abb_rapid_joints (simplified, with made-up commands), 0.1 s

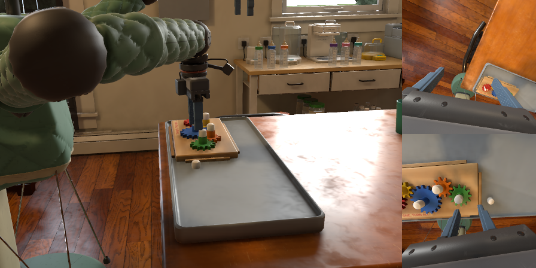R joints -40 107 50 139 104 -85 60, 495 -337 118, 1 1 -100, 1 -100 -1, 40. L joints 118 31 -92 88 -67 103 -121, 785 87 368, 0 0 -100, 0 -100 0, 110. Torso joints 443. Camera 253 -1309 420, 24 92 -32, 96 -26 -3
T_ROB_R: MoveAbsJ [-40.2,106.9,49.9,138.8,104.1,-85.1,59.9], v10, fine, tool0;
T_ROB_R: g_MoveTo 40.1;
T_ROB_L: MoveAbsJ [117.6,30.8,-91.9,87.8,-66.8,102.7,-120.8], v10, fine, tool0;
T_ROB_L: g_MoveTo 110.0;
Set_torso [443.4];

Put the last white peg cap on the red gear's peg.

T_ROB_R: MoveAbsJ [-39.8,99.1,47.7,139.1,99.6,-89.2,55.0], v400, fine, tool0;
